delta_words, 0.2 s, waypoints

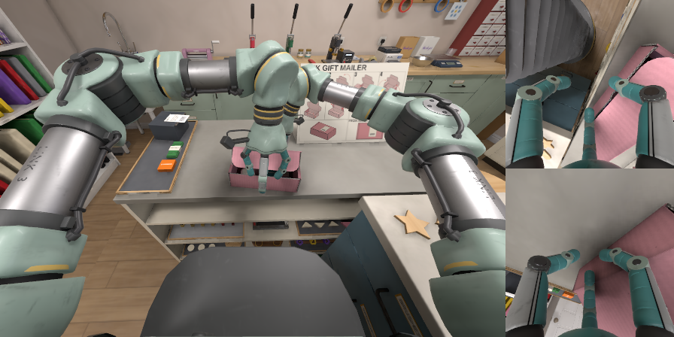R 53 384 493, -35 94 2, -1 2 -100, 35, tips 0 -26 147, 22 12 147, -23 13 147. L 28 327 290, -2 98 -18, -79 9 60, 65, tips 0 41 147, 35 -21 147, -34 -20 146. Base. Head 0 45. Camera 1299, 0 71 70, 100 0 0

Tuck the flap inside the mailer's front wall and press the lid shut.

R near 1 tipaway 0 open 1t500501500i500503500m501501499 L down 15 away 9 tipaway 9 ccw 1 tipright 1 open 3t500500500i500500500m494502500 B500500500
